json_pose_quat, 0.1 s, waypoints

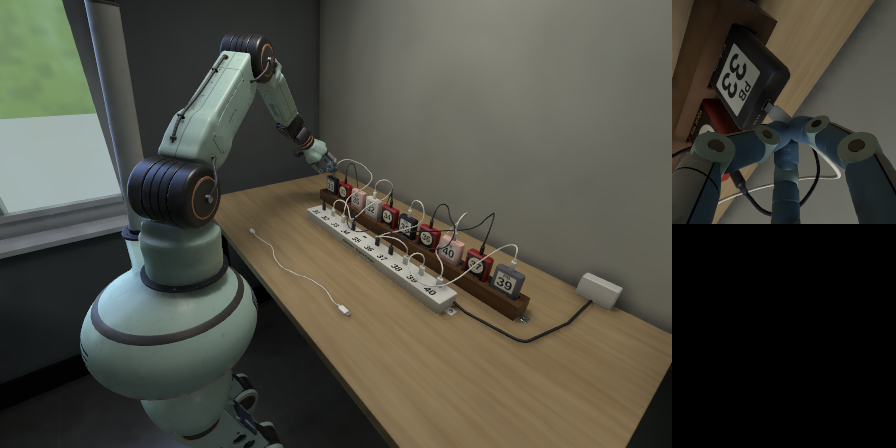R 606 371 143, 68 -4 -73, 73 0 68, 0, tips 0 -3 145, 8 7 149, -8 7 149. Base. Camera -100 -619 556, 53 71 -48, 81 -58 3
{"arm": {"position": [0.606, 0.371, 0.143], "rotation": [0.272, 0.664, 0.652, 0.245], "gripper": 0.000, "thumb": [0.000, -0.003, 0.145], "index": [0.008, 0.007, 0.149], "middle": [-0.008, 0.007, 0.149]}, "base": [0.000, 0.000, 0.000]}

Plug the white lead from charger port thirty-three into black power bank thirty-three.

{"arm": {"position": [0.604, 0.372, 0.137], "rotation": [0.270, 0.665, 0.653, 0.243], "thumb": [0.000, -0.002, 0.145], "index": [0.001, 0.001, 0.144], "middle": [-0.001, 0.001, 0.144]}}
